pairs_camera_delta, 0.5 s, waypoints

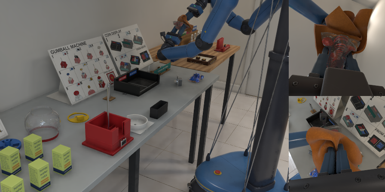R 251 -479 2113, -72 68 -9, -48 -42 77, 7. L 230 -440 2102, 52 -83 20, -71 -30 64, 38. Base. Camera 1508, 4 -92 -39

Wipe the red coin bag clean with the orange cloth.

R: position x=+0 y=+4 z=-21 rotation rx=-0.5 ry=-0.1 rz=+0.2 grip=-3 | L: position x=+2 y=-1 z=+0 rotation rx=+0.0 ry=+0.1 rz=+0.2 grip=-1 | base forward=+0 left=+0 turn_left=+0.0
